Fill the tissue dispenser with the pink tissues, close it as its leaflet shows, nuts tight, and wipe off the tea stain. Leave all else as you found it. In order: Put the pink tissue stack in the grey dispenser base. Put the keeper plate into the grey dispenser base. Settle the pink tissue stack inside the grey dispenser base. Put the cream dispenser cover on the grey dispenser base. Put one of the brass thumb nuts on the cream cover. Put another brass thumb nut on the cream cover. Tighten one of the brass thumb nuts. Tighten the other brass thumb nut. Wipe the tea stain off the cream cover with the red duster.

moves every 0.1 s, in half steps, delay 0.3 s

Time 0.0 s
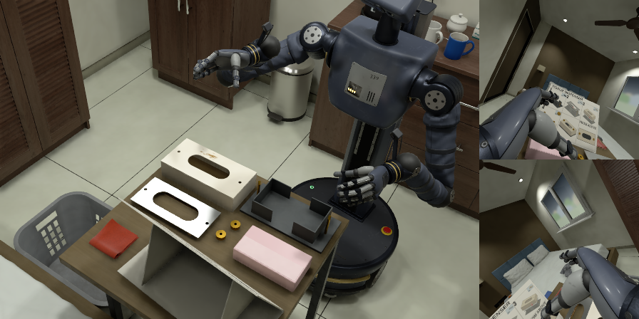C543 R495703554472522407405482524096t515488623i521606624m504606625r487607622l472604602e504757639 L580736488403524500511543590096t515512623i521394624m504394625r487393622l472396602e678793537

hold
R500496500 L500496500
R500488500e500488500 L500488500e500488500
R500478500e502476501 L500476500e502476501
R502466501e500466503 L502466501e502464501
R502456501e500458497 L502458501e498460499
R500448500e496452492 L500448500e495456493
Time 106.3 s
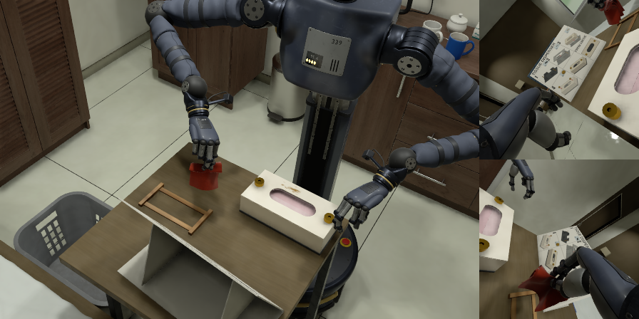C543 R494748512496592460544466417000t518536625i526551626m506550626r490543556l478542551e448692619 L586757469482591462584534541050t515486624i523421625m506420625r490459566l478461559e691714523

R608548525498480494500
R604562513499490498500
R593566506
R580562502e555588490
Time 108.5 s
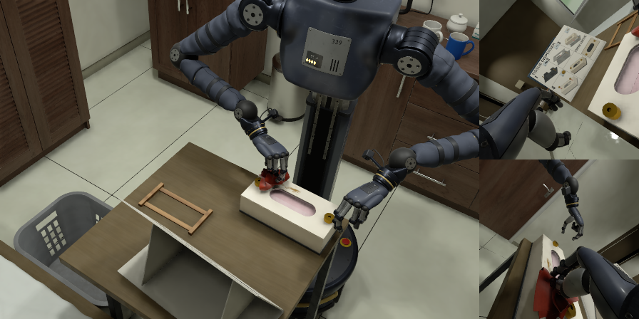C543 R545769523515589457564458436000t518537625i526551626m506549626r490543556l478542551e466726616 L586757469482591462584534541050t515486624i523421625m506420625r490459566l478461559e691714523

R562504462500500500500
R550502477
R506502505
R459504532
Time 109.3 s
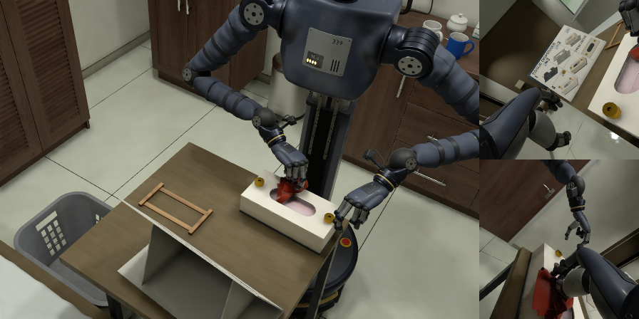C543 R556769517516589457564458436000t518537625i526551626m506549626r490543556l478542551e476737607 L587757469481591462584535541050t515486624i523421625m506420625r490459566l478461559e691714523

R463504524
hold
hold
hold
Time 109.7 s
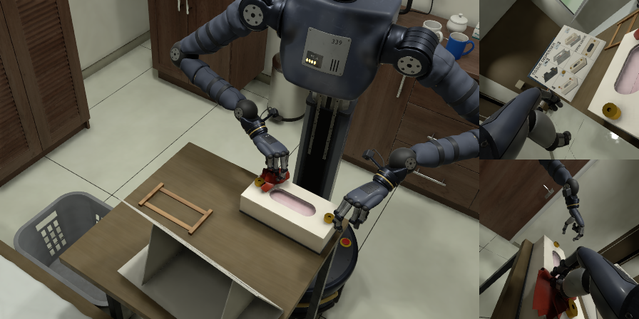C543 R544769526516589457564458436000t518537625i526551626m506549626r490543556l478542551e466725617 L587757469481591462584535541050t515486624i523421625m506420625r490459566l478461559e691714523

R483476488
R463450475
R440430465500504500500
R424428460501510502500m498483489
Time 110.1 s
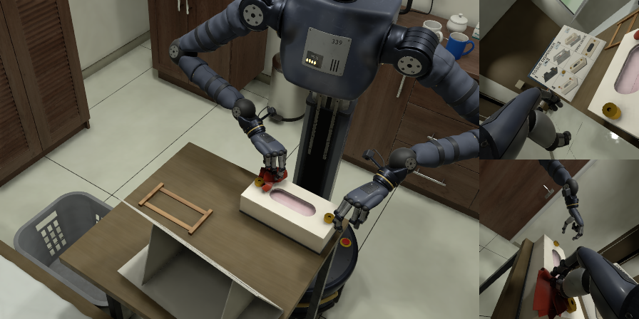C543 R543769526516589458564458436000t518537625i526551626m506549626r490543556l478542551e465724618 L587757469482591462584535541050t515486624i523421625m506420625r490459566l478461559e691714523

R407444461501520504500
R393464466500528507500
R386480470500534507500
R383488469502536509500
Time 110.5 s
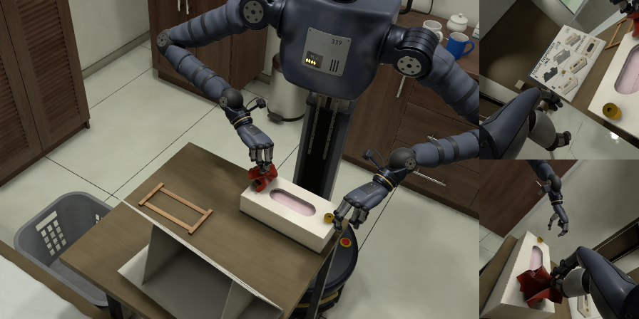C543 R529755518513590457561459432000t518537625i526551626m506548625r490543556l478542551e456714614 L586757469482591462584534541050t515486624i523421625m506420625r490459566l478461559e691714523

R381492470502538509500
R381492470502538509500
R383498469502538506500
R381506470504538502500
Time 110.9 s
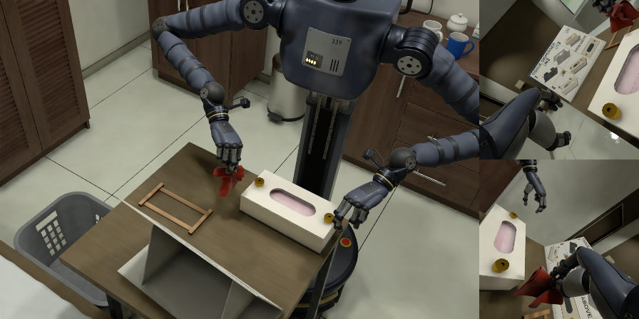C543 R504751511497590457545463419000t518537625i526551626m506548625r490543556l478542551e452705617 L586757469482591462584535541050t515486624i523421625m506420625r490459566l478461559e691714523

R381516470504536495500
R381526470504536489500
R383532469506536485500
R383536469507534482500
